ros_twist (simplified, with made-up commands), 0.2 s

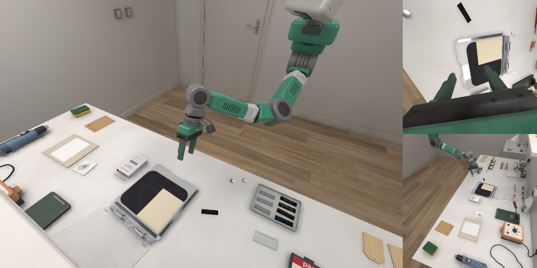R 647 -262 912, 37 -1 -93, 93 0 37, 66. Base. Camera 1055 27 1422, -67 -37 -64, -50 87 2

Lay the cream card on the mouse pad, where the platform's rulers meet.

finished: true
